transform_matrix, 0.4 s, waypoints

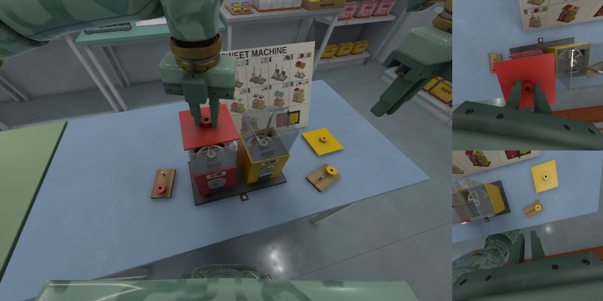R 416 -291 302, 0 0 -100, 25 -97 0, 14. L 425 41 262, 2 0 -100, -13 -99 0, 23. Base. Head 0 54. Camera 175 0 499, 59 0 -81, 0 -100 0
right matrix: 0.967 0.254 0.003 0.416 0.254 -0.967 0.003 -0.291 0.003 -0.002 -1.000 0.302; gripper: 0.014
left matrix: 0.991 -0.131 0.017 0.425 -0.131 -0.991 0.001 0.041 0.017 -0.003 -1.000 0.262; gripper: 0.023
base: 0.000 0.000 0.000
head: 0.001 0.941

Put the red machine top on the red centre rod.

left matrix: 0.991 -0.132 0.018 0.425 -0.132 -0.991 0.000 0.041 0.017 -0.002 -1.000 0.251; gripper: 0.000
